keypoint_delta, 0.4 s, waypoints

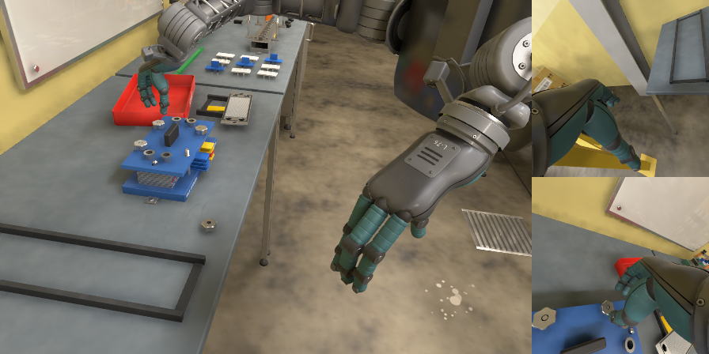R -235 403 878, 1 100 0, -70 0 71, 38, tips 15 21 125, 24 73 125, 6 74 125, -10 41 66. L 146 304 325, 0 100 0, 85 0 53, 96, tips 15 12 123, 21 -106 124, 4 -106 125, -12 -107 122. Base. Camera 533, 3 56 83, 100 -5 0

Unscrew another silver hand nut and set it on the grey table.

R501545500491501487509501512t500500500i500501500m501500499r500500499 L500500500 B500500500
